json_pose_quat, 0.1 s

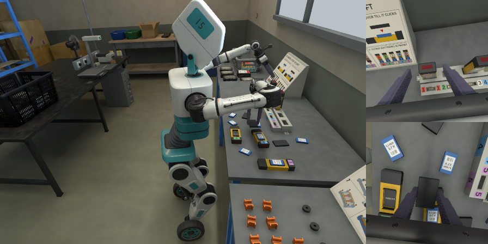R 436 -12 894, 1 0 -100, 98 -22 1, 48. L 715 355 1063, 55 -13 -82, -22 -97 0, 81. Base. Camera -91 -1031 1595, 7 85 -53, 99 -12 -6
{"right": {"position": [0.436, -0.012, 0.894], "rotation": [0.003, 0.781, 0.625, 0.004], "gripper": 0.048}, "left": {"position": [0.715, 0.355, 1.063], "rotation": [0.036, 0.949, -0.106, 0.296], "gripper": 0.081}, "base": [0.000, 0.000, 0.000]}

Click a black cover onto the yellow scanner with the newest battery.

{"right": {"position": [0.444, -0.066, 0.898], "rotation": [0.002, 0.764, 0.645, -0.001], "gripper": 0.038}}
